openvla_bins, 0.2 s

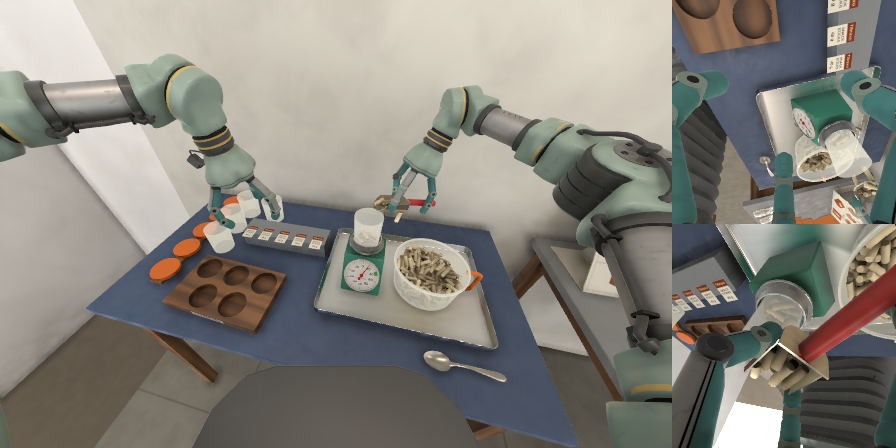R 168 -69 602, -39 74 55, 40 67 -62, 88, tips 0 -10 147, 66 42 145, -54 42 145. L -184 -32 500, 15 68 72, -13 -71 70, 96, tips 0 56 147, 48 -28 147, -49 -28 147. Base. Head 0 40. Camera 1369, 0 -76 -65

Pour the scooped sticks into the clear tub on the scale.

121 123 123 145 154 90 132 128 128 128 128 128 128 128 128 128 128 128 128 128 128 128 173 128 128 128 128 128 128 128 128 128 128 128 128 128 128
